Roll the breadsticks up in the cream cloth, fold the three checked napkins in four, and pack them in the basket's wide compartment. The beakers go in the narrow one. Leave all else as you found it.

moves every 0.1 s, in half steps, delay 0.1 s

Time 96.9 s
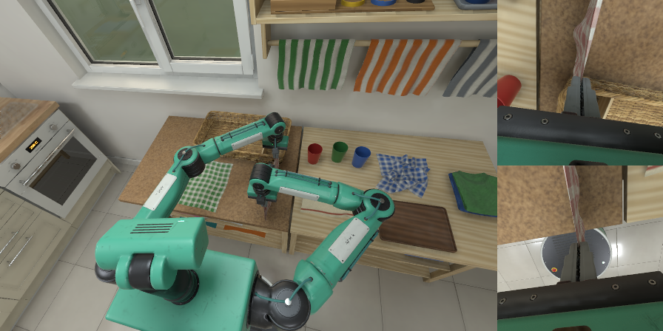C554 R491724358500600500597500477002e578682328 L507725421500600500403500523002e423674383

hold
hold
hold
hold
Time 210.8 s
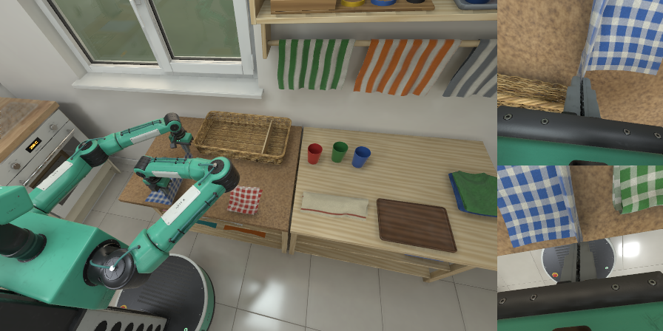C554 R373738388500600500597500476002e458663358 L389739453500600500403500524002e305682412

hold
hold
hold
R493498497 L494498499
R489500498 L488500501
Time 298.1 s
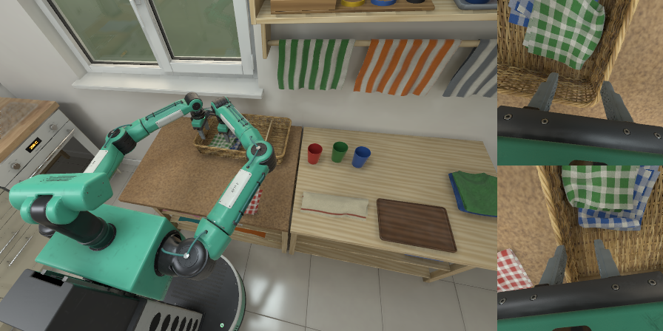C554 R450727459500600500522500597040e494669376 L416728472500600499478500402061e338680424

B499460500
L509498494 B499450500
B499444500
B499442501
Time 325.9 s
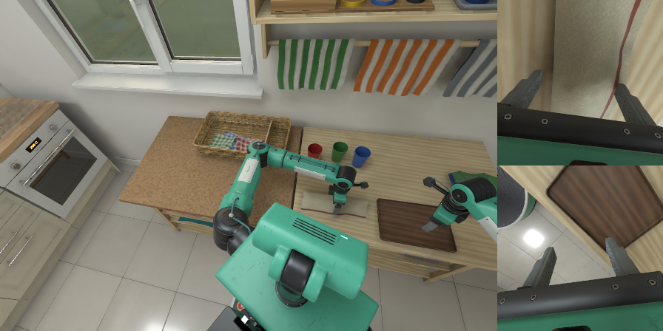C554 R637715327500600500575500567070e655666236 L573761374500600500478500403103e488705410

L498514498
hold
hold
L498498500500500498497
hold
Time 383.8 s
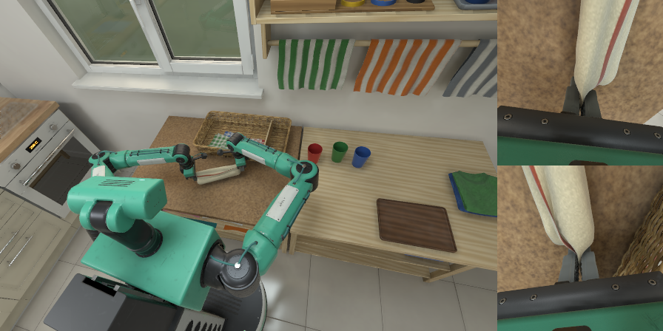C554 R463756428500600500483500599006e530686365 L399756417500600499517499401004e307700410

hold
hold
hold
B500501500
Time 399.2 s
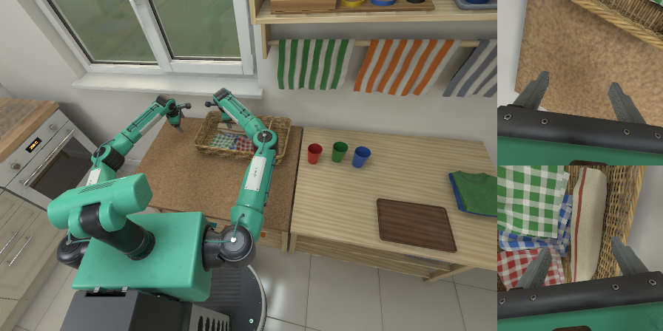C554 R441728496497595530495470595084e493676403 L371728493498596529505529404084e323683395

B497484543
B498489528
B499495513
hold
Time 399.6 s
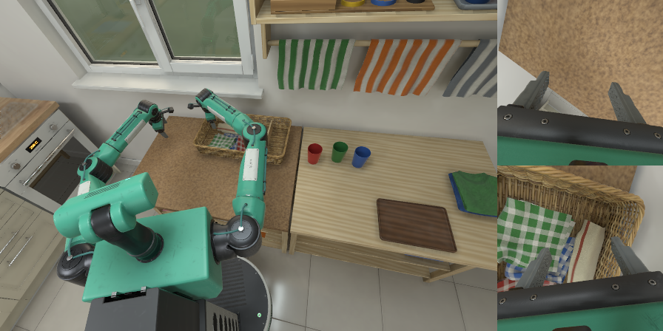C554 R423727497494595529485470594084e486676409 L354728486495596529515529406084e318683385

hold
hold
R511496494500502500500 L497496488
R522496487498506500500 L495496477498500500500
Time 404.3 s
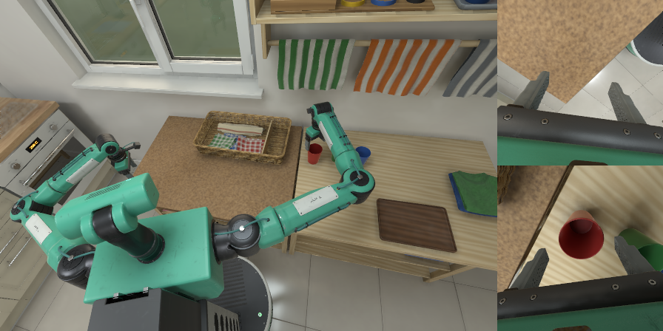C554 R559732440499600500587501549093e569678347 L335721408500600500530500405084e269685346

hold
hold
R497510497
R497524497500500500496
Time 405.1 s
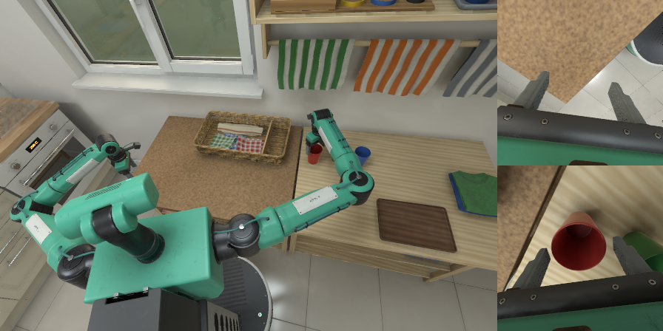C554 R560742439500600500587500549086e569680347 L335721408500600500530500405084e269685346

R498514498
hold
hold
R497498497500500500497
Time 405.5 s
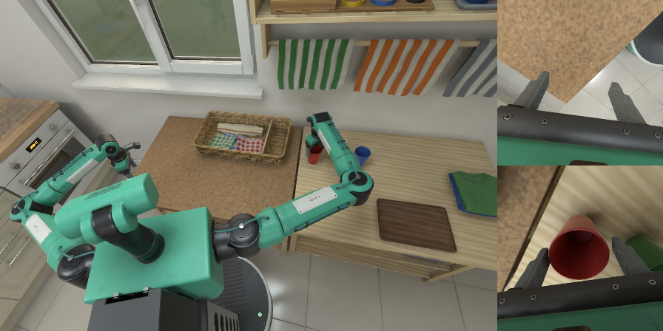C554 R559745440500600500587500549086e569680347 L335721408500600500530500405084e269685346

hold
R500496498500500500497
R500496498
R498496498500500500497
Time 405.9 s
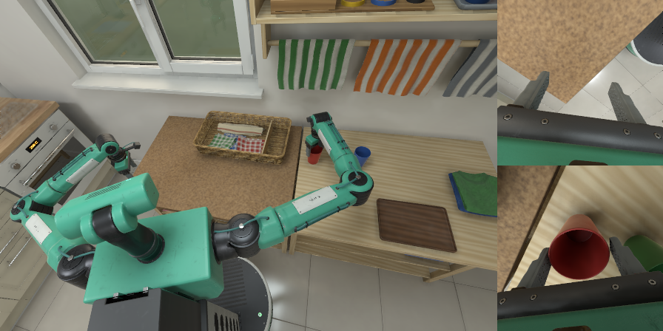C554 R559745439500600500587500549080e569680347 L335721408500600500530500405084e269685346

hold
R498498498500500500497
hold
R500498498500500500497
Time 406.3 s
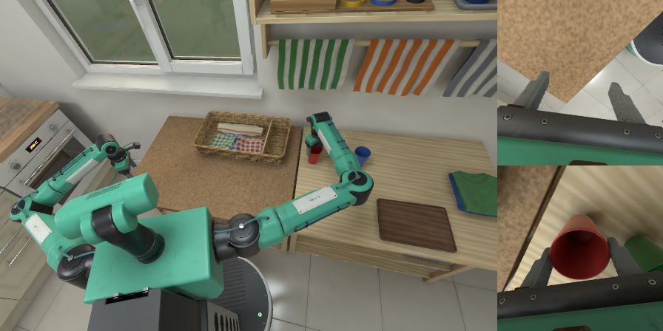C554 R559745439500600500587500549074e569680347 L335721408500600500530500405084e269685346

hold
R499496496500500500497
hold
R498496498502500500497
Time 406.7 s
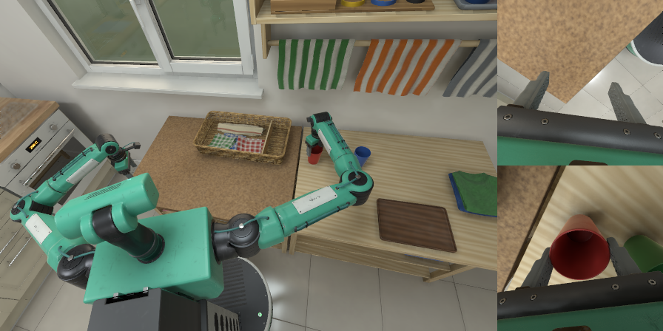C554 R559745439500600499587500549073e569680347 L335721408500600500530500405084e269685346

hold
hold
hold
R500490498
R500482498
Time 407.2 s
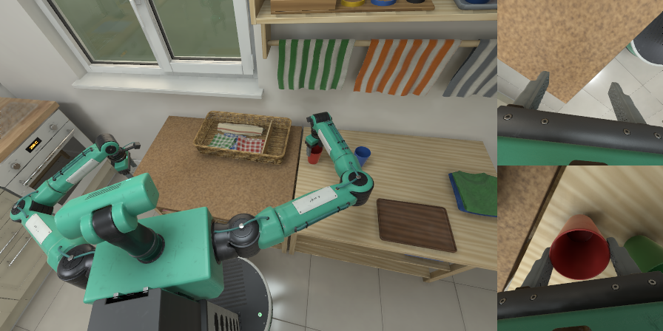C554 R559744439500600500587500549073e569680347 L335721408500600500530500405084e269685346

R498470498
R496456499
R496438501
R493426506e493484514
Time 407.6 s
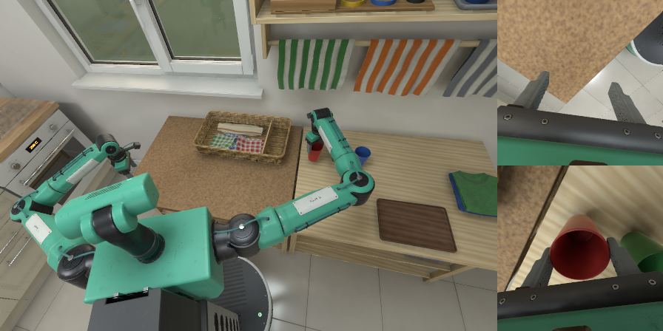C554 R559735440500600500587500549073e569679347 L335721408500600500530500405084e269685346

R485418516e487480525
R475416526e482480541
R459426539
R448442554
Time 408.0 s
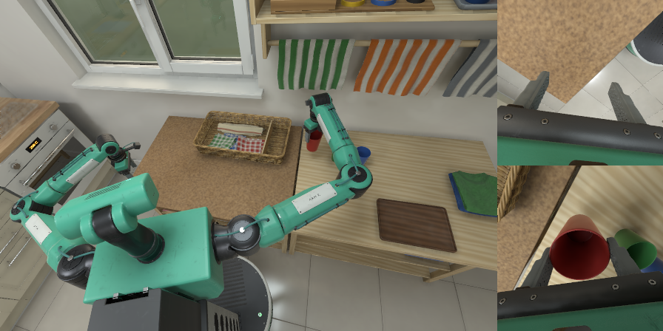C554 R554718446500600500587500549073e566675354 L335721408500600500530500405084e269685346

R442466564
R439484566
R437494569500500500500
R435496571e439486578
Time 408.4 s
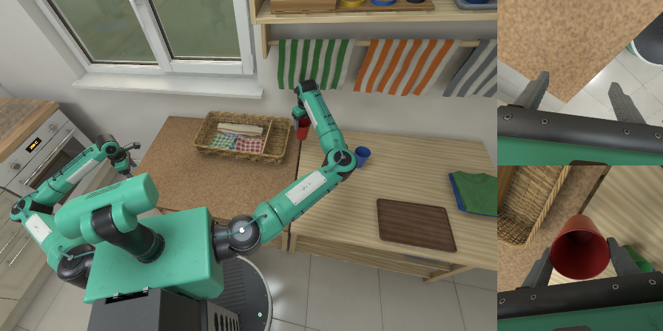C554 R541714461500600500587500549073e556673370 L335721408500600500530500405084e269685346

R434496572
R435496569
R437500569
R439506566
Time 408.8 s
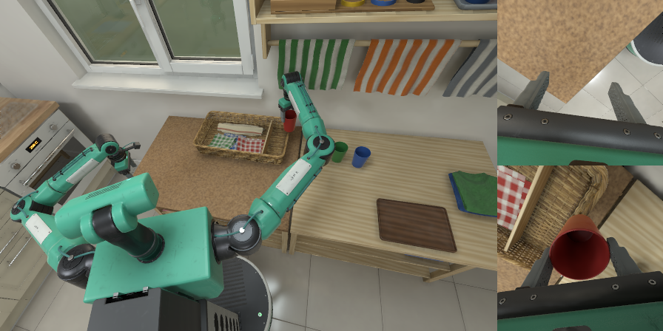C554 R527714477500600500587500549073e540671386 L335721408500600500530500405084e269685346

R445526559
R455546547
R475562526
R492568510e481530514
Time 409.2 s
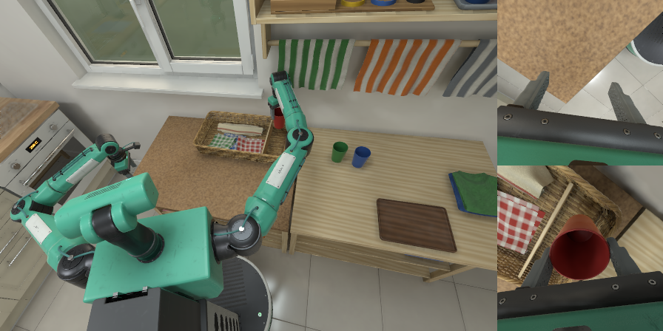C554 R517723488500600500587500549073e528675395 L335721408500600500530500405084e268685346

R500560500e491524506
R501546496
R499530496
R498514498
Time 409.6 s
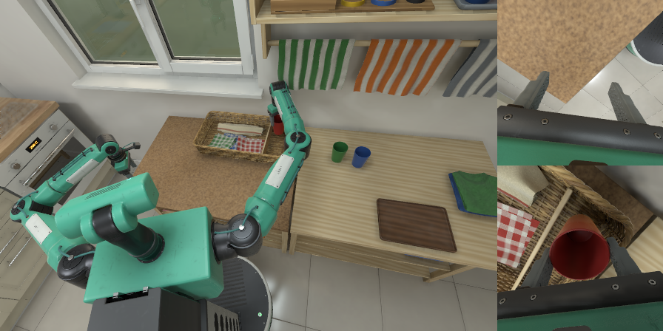C554 R517735489500600500587500549073e528679395 L335721408500600500530500405084e268685346

R499506496
hold
hold
hold
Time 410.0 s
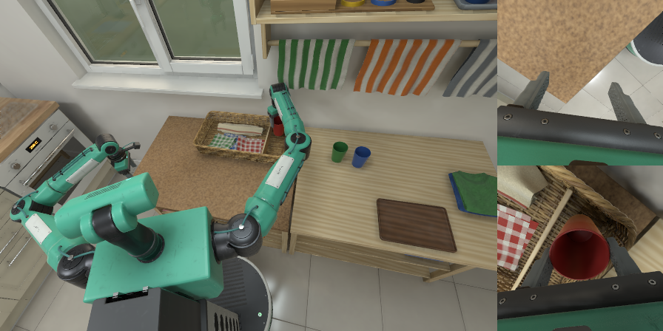C554 R517736489500600500587500549073e528680395 L335721408500600500530500405084e268685346

R500496498
R500498498
R500504498
R499512496
R499518496
R500520498
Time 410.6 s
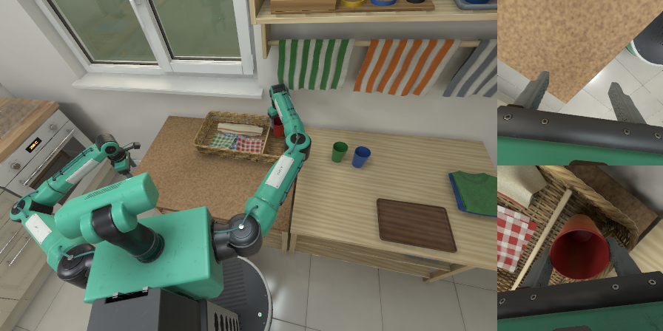C554 R517738488500600500587500549073e528681395 L335721408500600500530500405084e268685346

R500520498
R499516496
R499512496
R500508498
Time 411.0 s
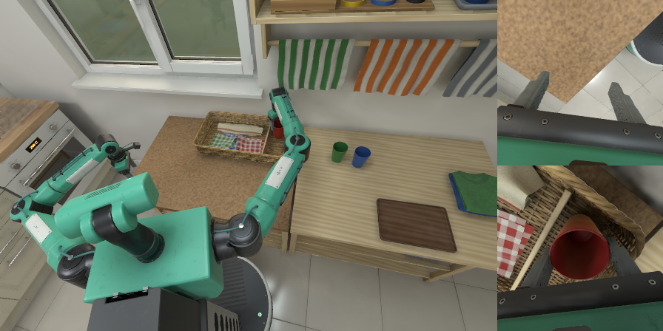C554 R517743489500600500587500549073e528683395 L335721408500600500530500405084e268685346

hold
hold
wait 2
R499502496
R499500496500500500509
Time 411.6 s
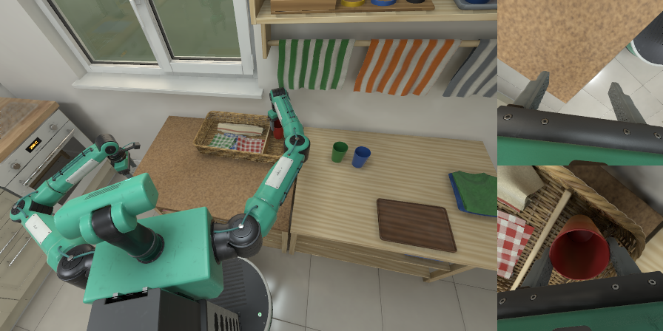C554 R517743489500600500587500549073e527683395 L335721408500600500530500405084e268685346

hold
R502496498
L499498496
R499490496
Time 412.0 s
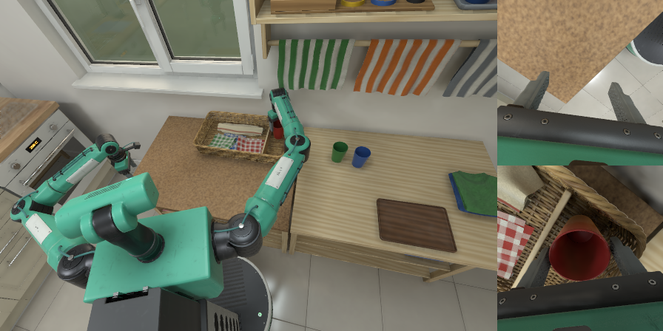C554 R517743489500600500587500549082e527683395 L335721408500600500530500405084e268685346

R497474497
R500454498500500500504
R500444498
R499446496e489472506 Le503500503
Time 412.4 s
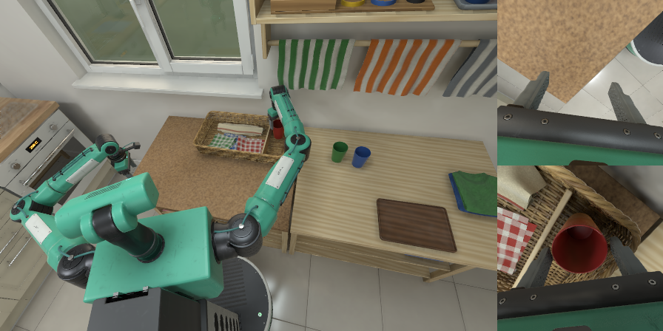C554 R517736489500600500587500549086e528680395 L335721408500600500530500405084e268685346

R499466496
hold
hold
hold
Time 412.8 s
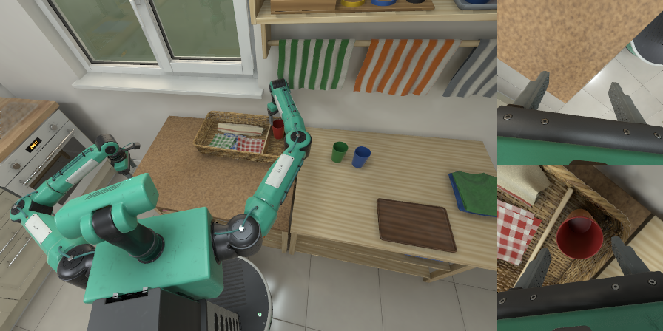C554 R517730488500600500587500549086e528677395 L335721408500600500530500405084e268685346

hold
hold
R505492495
R514488491
R529482482
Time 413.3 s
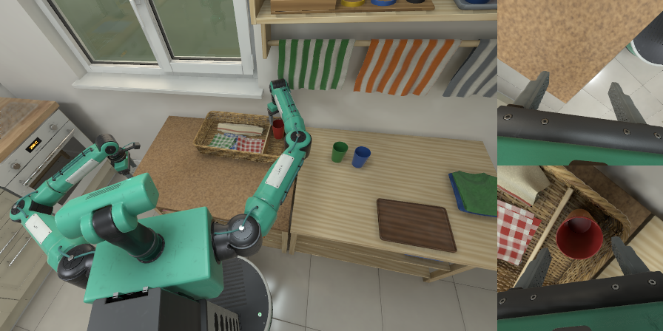C554 R518730488500600500587500549086e529676395 L335721408500600500530500405084e268685346

R543480472500500500503
R561482460
R571484450
R576486445
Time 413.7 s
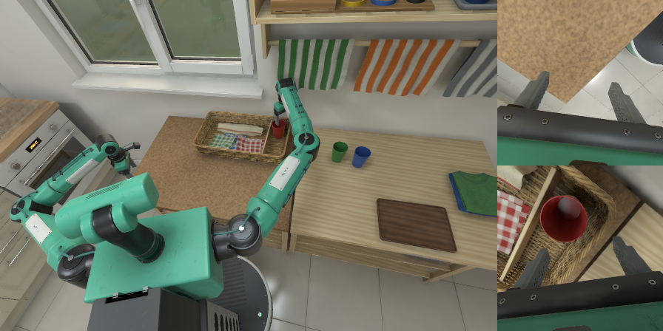C554 R529726481500600500587500549089e540676387 L335721408500600500530500405084e268685346

R576488443
R576492443
R576496443e545498452
R576498443e541494452
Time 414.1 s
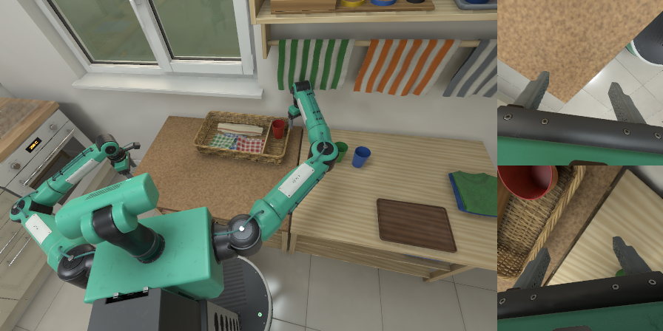C554 R546725469500600500587500549089e552676374 L335721408500600500530500405084e268685346

R576498443500500500503
R575502441
R575504441
R576506443
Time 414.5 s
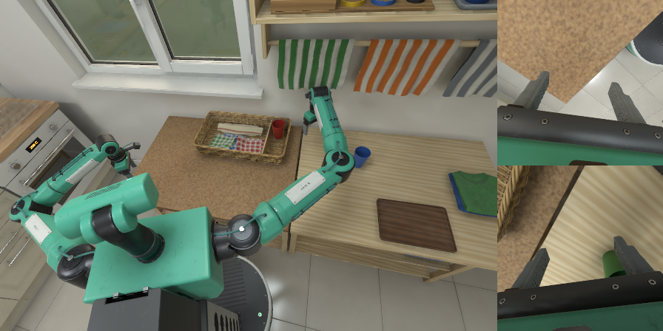C554 R563725457500600500587500549092e561676362 L335721408500600500530500405084e268685346

R576508445
R574510445
R573512448500500498503
R563516458
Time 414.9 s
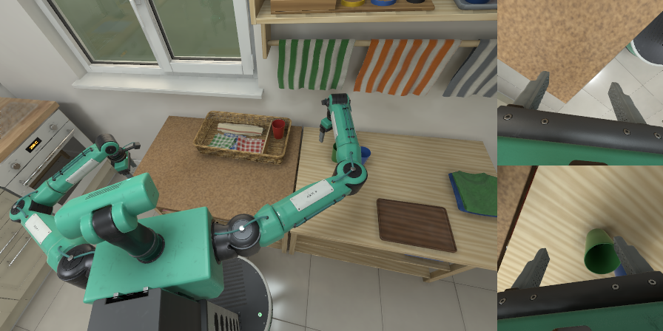C554 R580728445500600500587500549092e567678352 L335721408500600500530500405084e268685346

R549516469
R531512481
R518508488
R507502494
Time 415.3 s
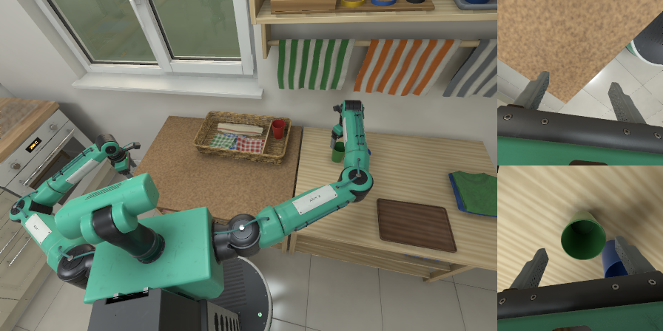C554 R590732440500600500587500549095e568679348 L335721408500600500530500405084e268685346

R501498496
hold
hold
R498510498
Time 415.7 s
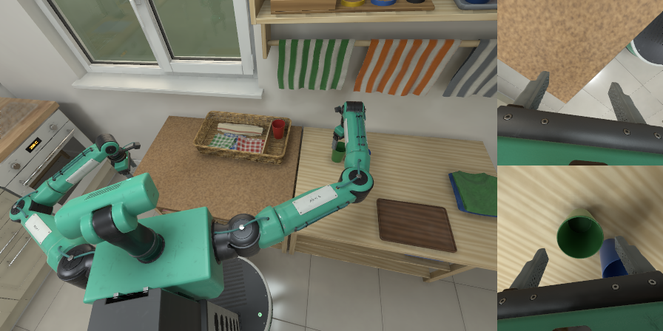C554 R591732439500600500587500549095e568679348 L335721408500600500530500405084e268685346

R498526500500500500497
R500536500
R500540498
R498536498500500500497
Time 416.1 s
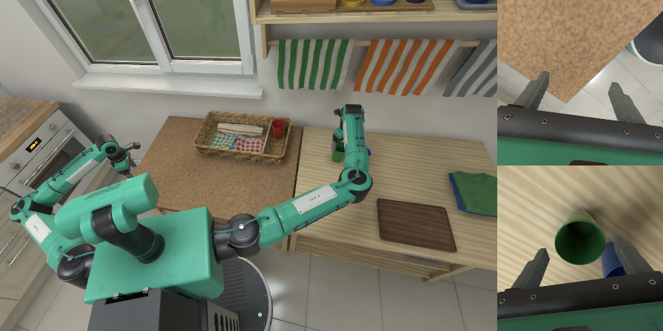C554 R591739439500600500587500549092e568680349 L335721408500600500530500405084e268685346

R498528498
R500514498502500500497
hold
hold
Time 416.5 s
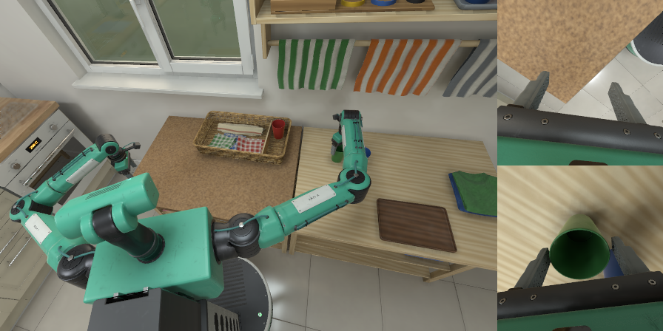C554 R591745439500600500587500549086e568681349 L335721408500600500530500405084e268685346

R498496498500500500497
hold
R498498498500500500497
hold
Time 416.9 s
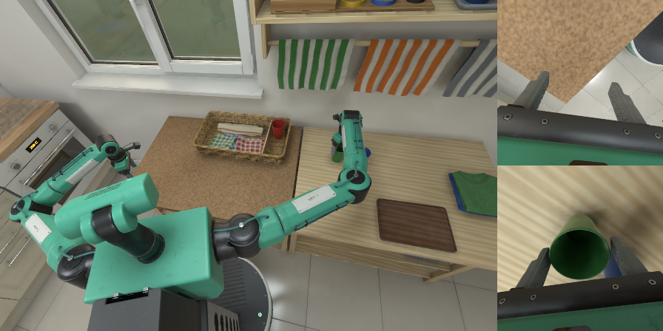C554 R591745439500600500587500549080e568681349 L335721408500600500530500405084e268685346

R498496498500500500497
hold
R500496498500500500497
hold
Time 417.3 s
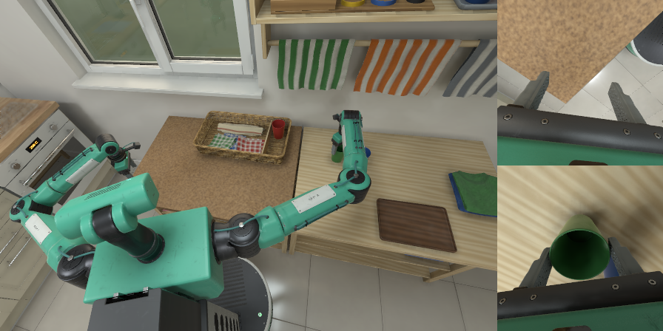C554 R591745440500600500587500549074e568681349 L335721408500600500530500405084e268685346

R498496498500500500497
hold
R498496498500500500497
R499496496502500500497
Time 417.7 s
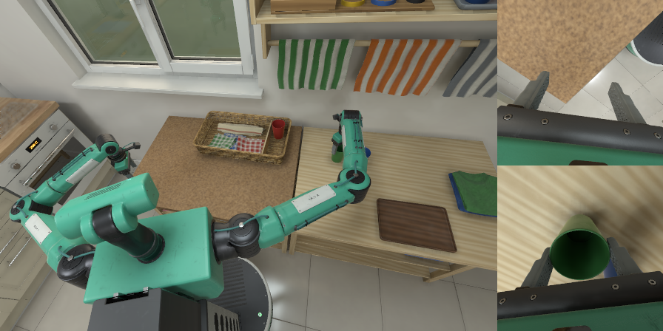C554 R591745440500600500587500549073e568681350 L335721408500600500530500405084e268685346

hold
R500498498500500500497
R498498498
R498496498
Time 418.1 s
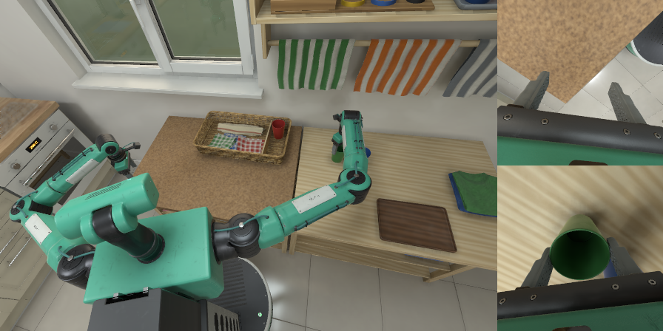C554 R591745439500600500587500549073e568681349 L335721408500600500530500405084e268685346

R498492498e499492506
R498486498
R497474497
R499466496
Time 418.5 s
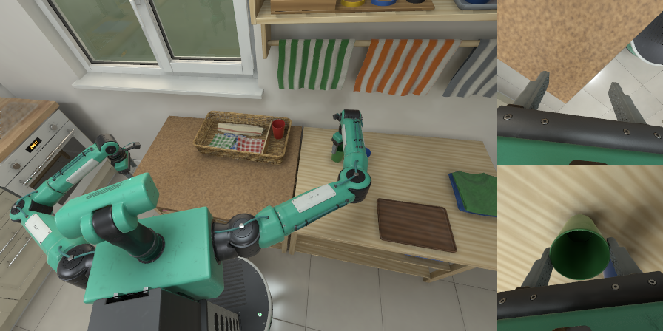C554 R591743440500600500587500549073e568680349 L335721408500600500530500405084e268685346

R498456498
R494446499
R488432501
R480424504
